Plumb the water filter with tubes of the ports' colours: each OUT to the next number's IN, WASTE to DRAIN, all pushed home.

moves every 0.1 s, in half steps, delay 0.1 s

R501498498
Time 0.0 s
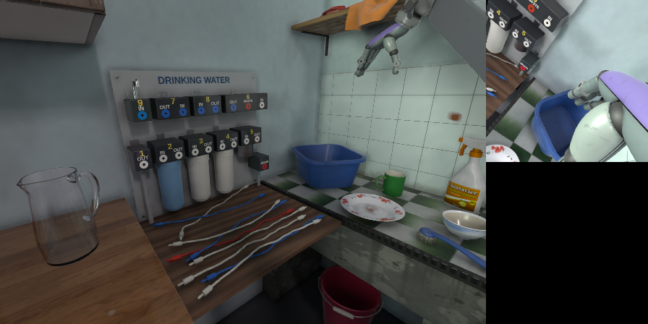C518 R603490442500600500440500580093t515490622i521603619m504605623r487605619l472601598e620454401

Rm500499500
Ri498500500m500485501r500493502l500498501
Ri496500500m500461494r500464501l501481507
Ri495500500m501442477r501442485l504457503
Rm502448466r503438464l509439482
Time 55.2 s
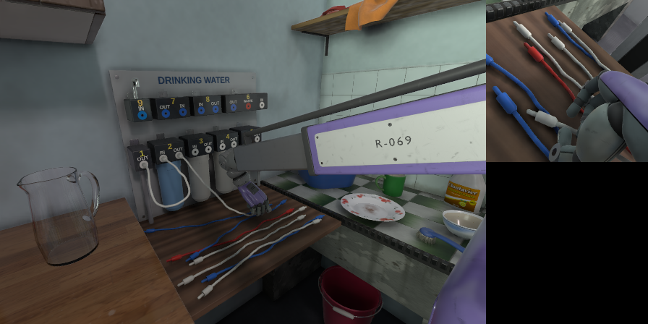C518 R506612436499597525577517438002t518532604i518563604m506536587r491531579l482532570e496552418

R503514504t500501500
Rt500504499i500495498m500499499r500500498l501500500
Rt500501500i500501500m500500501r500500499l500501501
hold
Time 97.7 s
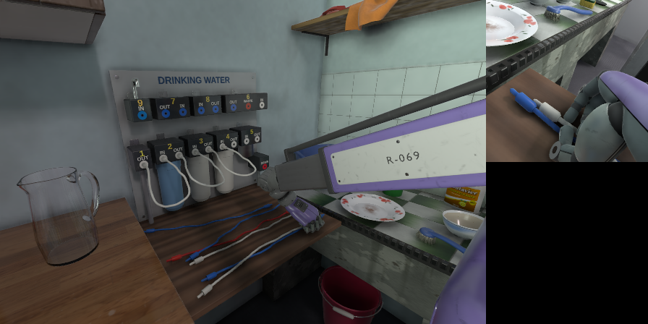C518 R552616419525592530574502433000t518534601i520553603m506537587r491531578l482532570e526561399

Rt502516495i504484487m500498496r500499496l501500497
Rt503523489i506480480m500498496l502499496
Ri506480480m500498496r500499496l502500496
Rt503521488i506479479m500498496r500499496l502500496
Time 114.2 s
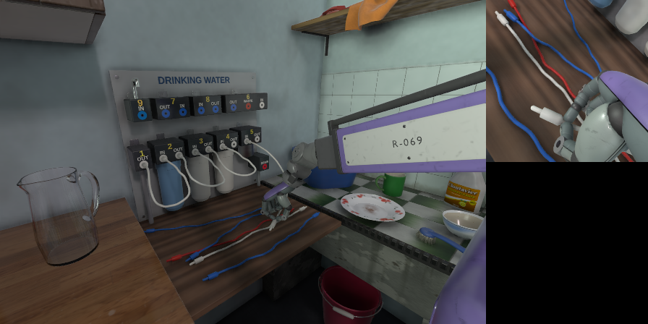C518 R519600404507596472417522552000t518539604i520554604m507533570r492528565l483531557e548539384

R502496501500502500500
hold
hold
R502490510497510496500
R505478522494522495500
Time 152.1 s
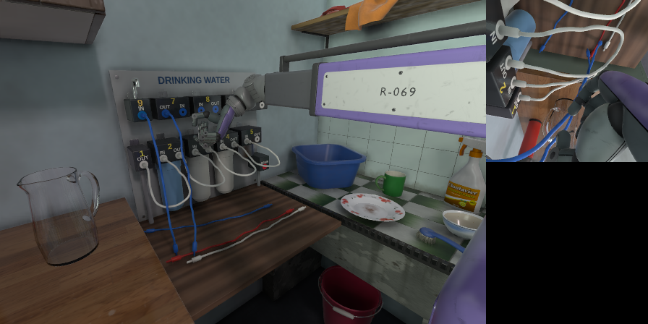C518 R460532410401498487502595469009t518528604i518568605m506536587r491531579l482532570e523507398

R549578439455516501500
R543580441453516496500
R537580445452514493500
R530582450452514493500
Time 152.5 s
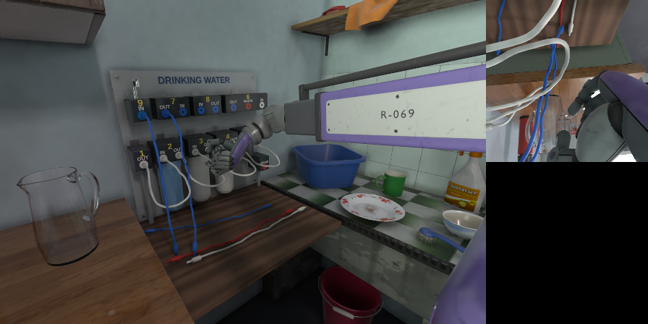C518 R469548398400496500497579439009t518528604i518568605m506536587r491531579l482532570e532524388

R523584456451514490500
R515584463450512488500
R507584470450510485500
R499584479449508482500
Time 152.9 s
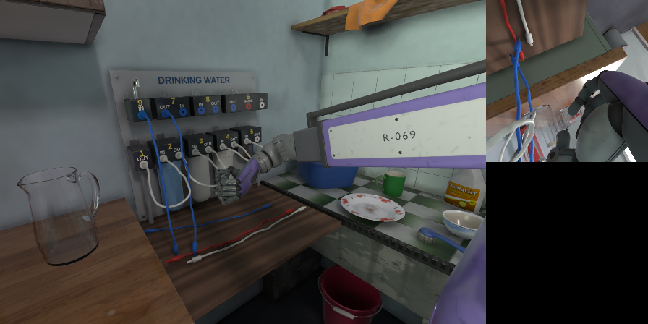C518 R473566390401504511493554416009t518528604i518568605m506536587r491531579l482532570e535540384

R491582487449506482500
R479580497448504484500
R471578504448502484500
R468570512452498484500
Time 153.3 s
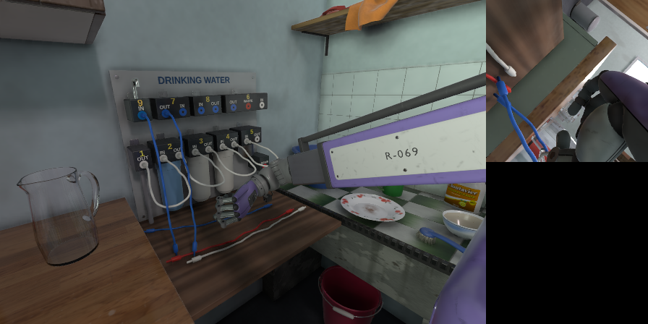C518 R470584388403520510494519402009t518528604i518568605m506536587r491531579l482532570e529557390

R464558516456496486500
R467542513465496490500
R475526510475498493500
R489512506486500496500
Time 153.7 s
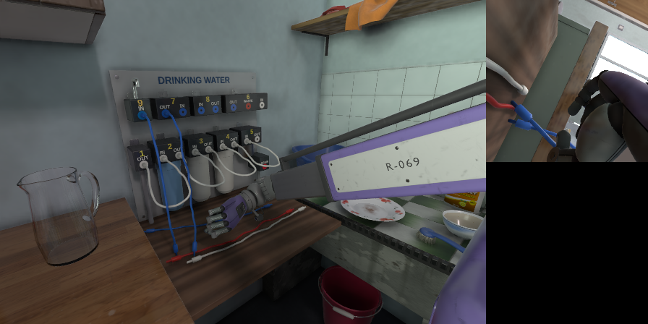C518 R463596390405530501496491400009t518528604i518568605m506536587r491531579l482532570e521569398

hold
hold
R503498499500500500500
hold
R496504498500502500500t500503500i501497499
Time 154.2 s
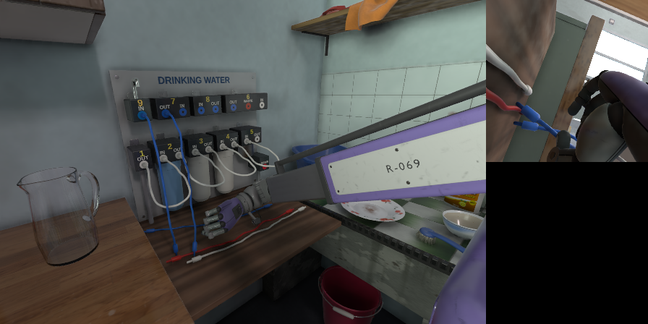C518 R462597390405532499496487401009t518528604i518568605m506536587r491531579l482532570e520570399

R485516495502506501500t500505500i501495499
R477526493502508501500t500501500i500499500
R476526495503510499500t501505498i501494498m500499498r500499497l500500499
R477520498503508499500t500498500i500499500m500500499r500500499l500500501
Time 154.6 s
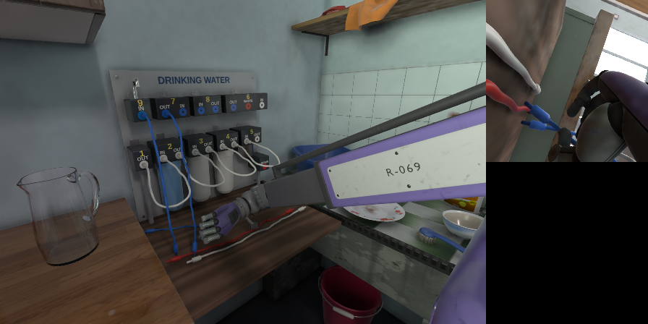C518 R458602390405532505491488401004t518532604i518564605m506536587r491531578l482532570e518573396

R478512499t500501500l500500501
R485506499t500505498i501494497m500500499r500500498l501500500
Rt500500501i500500501m500501501r499500500l500500501
R500498500t500501500i500499500r500499500
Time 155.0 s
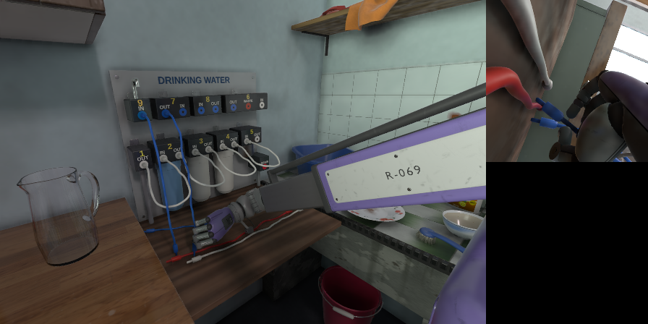C518 R455604390405532506489489401000t518535602i519559603m507536586r491531578l482532570e515575396

Rt499498502i499503502r500500501
hold
Rt500501500i500498500r500500499
Rt500505500i501495499r500500499
hold
Rt500504500i501495499
